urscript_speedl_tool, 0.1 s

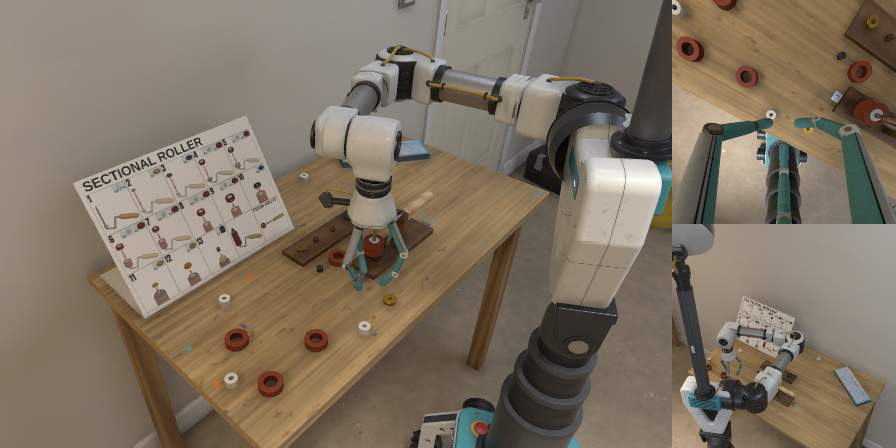R 67 659 717, 1 100 1, 68 -1 74, 38, tips 0 -26 200, 21 12 200, -22 13 200. Base. Camera 1555, 0 59 80, 100 -1 0

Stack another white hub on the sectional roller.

speedl(in_tool([-0.030, -0.043, 0.146, 0.00, 0.00, 0.00]), a=5)
rq_move(196)
set_thumb([0.000, 0.000, 0.000])
set_index([0.000, 0.000, 0.000])
set_middle([0.000, 0.000, 0.000])
set_base([0.000, 0.000, 0.00])
